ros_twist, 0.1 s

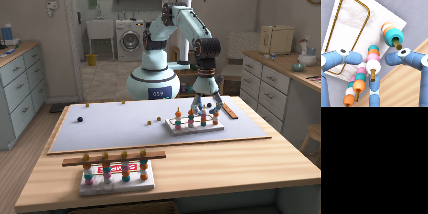R 668 2 81, 1 0 -100, 100 -6 1, 39, tips 0 -29 133, 23 13 133, -24 13 133. Base. Camera 1562 -448 516, -88 27 -38, 30 95 -1

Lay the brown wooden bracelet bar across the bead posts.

twist: {linear: {x: 0.000, y: 0.000, z: 0.000}, angular: {x: 0.00, y: 0.00, z: 0.00}}
gripper: {position: 0.048}
thumb: {thumb_x: 0.000, thumb_y: 0.000, thumb_z: 0.000}
index: {index_x: 0.000, index_y: 0.000, index_z: 0.000}
middle: {middle_x: 0.000, middle_y: 0.000, middle_z: 0.000}
cmd_vel: {linear: {x: 0.000, y: 0.000}, angular: {z: 0.00}}
